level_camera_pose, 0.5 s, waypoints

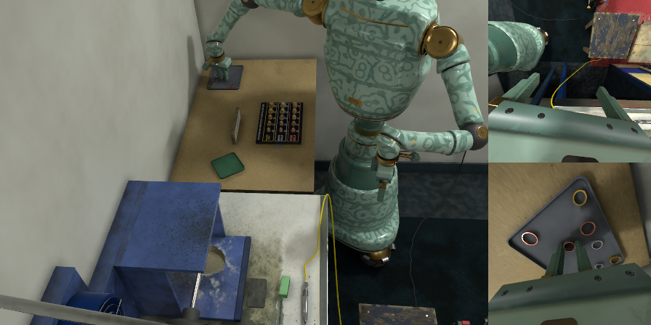R -230 1337 1868, 8 99 13, -87 0 50, 22. L 348 1219 1022, 1 100 0, -31 0 -95, 110. Base. Camera 1358, -7 72 69, 100 10 0
R442834717508599513413500550022 L587805506501600500469500405110 B500500500

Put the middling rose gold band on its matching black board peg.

R453822706507599513413500550000
